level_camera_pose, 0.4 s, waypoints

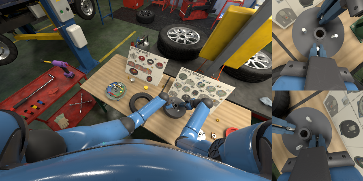R 394 794 349, -30 89 35, 76 0 65, 11. L 293 794 333, 47 88 8, 18 -1 -98, 11. Base. Camera 892, 0 85 53, 100 0 0
R599699337470589535576500565011 L573699333547588508518499402011 B500500500

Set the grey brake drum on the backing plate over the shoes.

R597696337469588536576500565000 L571696333547588508518500402000
